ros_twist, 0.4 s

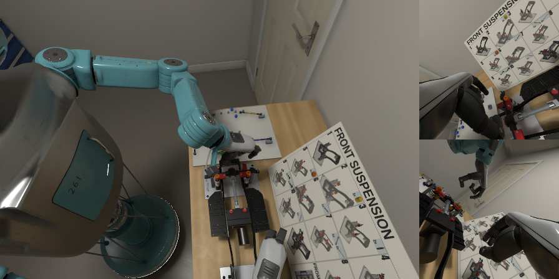R 631 -145 145, 35 45 -82, 29 79 55, 12, tips 15 33 124, 21 60 125, 4 60 125. L 553 71 166, 0 0 -100, -93 -38 0, 35, tips 16 -13 112, 15 -82 117, 6 -44 74. Base. Camera 507 -228 732, -7 55 -83, 100 4 -6

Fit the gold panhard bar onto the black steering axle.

right_twist: {linear: {x: 0.000, y: 0.000, z: 0.000}, angular: {x: 0.00, y: 0.00, z: 0.00}}
right_gripper: {position: 0.012}
right_thumb: {thumb_x: 0.000, thumb_y: 0.000, thumb_z: 0.000}
right_index: {index_x: 0.000, index_y: 0.000, index_z: 0.000}
right_middle: {middle_x: 0.000, middle_y: 0.000, middle_z: 0.000}
left_twist: {linear: {x: 0.038, y: 0.219, z: -0.052}, angular: {x: 0.00, y: 0.00, z: 0.69}}
left_gripper: {position: 0.013}
left_thumb: {thumb_x: 0.005, thumb_y: -0.035, thumb_z: -0.001}
left_index: {index_x: 0.005, index_y: 0.031, index_z: -0.004}
left_middle: {middle_x: 0.000, middle_y: 0.000, middle_z: 0.000}
cmd_vel: {linear: {x: 0.000, y: 0.000}, angular: {z: 0.000}}
